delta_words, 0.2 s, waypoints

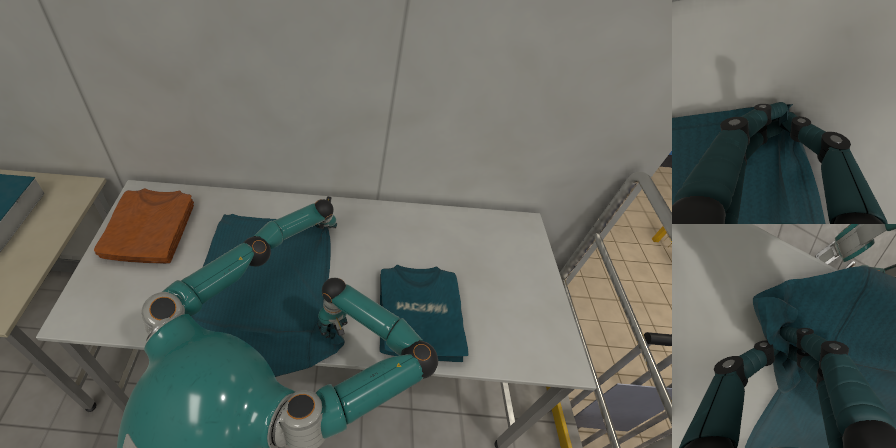R 35 1288 688, 0 100 -1, -93 0 -37, 0, tips 0 -9 146, 12 4 146, -12 5 147. L 7 1310 1167, 4 88 48, 97 9 -24, 0, tips 0 5 146, 12 -4 147, -12 -8 146. Base. Camera 1332, 3 74 67, 100 -4 0

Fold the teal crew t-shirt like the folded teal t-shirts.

R right 0t500532479i500478487m500474485 L left 3 down 1 away 1 tipaway 0t500470480i500527484m500523488 B500500500
